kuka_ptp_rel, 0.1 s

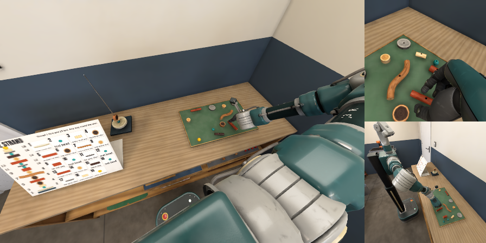R joints -15 102 -39 116 16 -51 168, 360 -508 91, 40 8 -91, 10 -99 -5, 11, tips 15 29 124, 16 65 126, 6 44 74, -10 40 66, -22 39 59. Torso joints 727. Base. Head -28 55. Camera 115 -39 688, 51 -26 -82, -46 -89 0

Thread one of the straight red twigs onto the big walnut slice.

PTP_REL {A1 -0.43, A2 -2.11, A3 -0.03, A4 -1.90, A5 -1.06, A6 -0.40, A7 -0.60}
